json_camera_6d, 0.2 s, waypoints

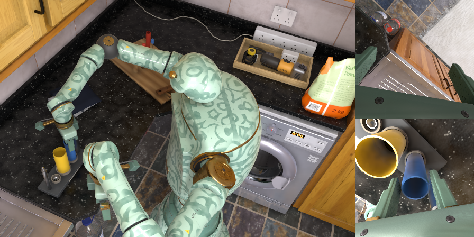R -423 97 1383, -9 66 74, -55 -66 52, 44. L -211 235 1055, -9 66 75, 15 75 -65, 110. Base. Camera 1256, 9 -66 -75
{"right": {"position": [-0.423, 0.097, 1.383], "rotation": [-0.830, 0.360, -0.425, -0.549, -0.657, 0.517], "gripper": 0.044}, "left": {"position": [-0.211, 0.235, 1.055], "rotation": [0.985, -0.052, 0.162, 0.146, 0.750, -0.646], "gripper": 0.110}, "base": [0.000, 0.000, 0.000]}

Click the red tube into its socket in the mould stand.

{"right": {"position": [-0.418, 0.065, 1.355], "rotation": [-0.831, 0.359, -0.425, -0.548, -0.657, 0.517], "gripper": 0.044}, "left": {"position": [-0.211, 0.235, 1.055], "rotation": [0.985, -0.051, 0.163, 0.146, 0.749, -0.646], "gripper": 0.110}, "base": [0.000, 0.000, 0.000]}
